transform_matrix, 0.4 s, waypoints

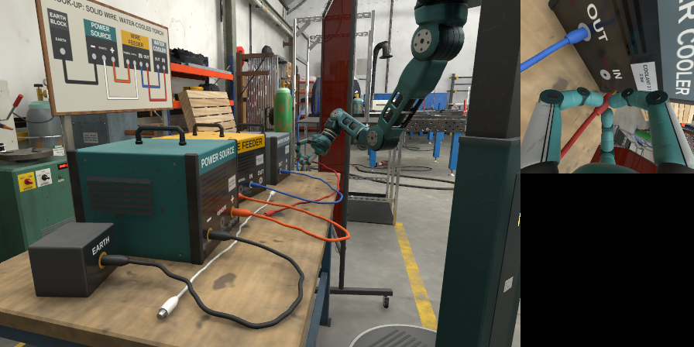R 633 30 92, 72 35 -60, 69 -49 54, 12, tips 0 -16 136, 9 5 135, -15 9 136. Base. Camera -474 959 344, 82 -53 -22, -55 -84 -1
matrix: 0.103 0.692 0.715 0.633 0.799 -0.485 0.355 0.030 0.592 0.535 -0.602 0.092; gripper: 0.012; thumb: 0.000 -0.016 0.136; index: 0.009 0.005 0.135; middle: -0.015 0.009 0.136
base: 0.000 0.000 0.000

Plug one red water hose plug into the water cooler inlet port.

matrix: 0.071 0.710 0.701 0.644 0.811 -0.450 0.374 0.046 0.580 0.542 -0.608 0.052; gripper: 0.000; thumb: 0.000 -0.007 0.130; index: 0.007 0.004 0.135; middle: -0.004 -0.001 0.126
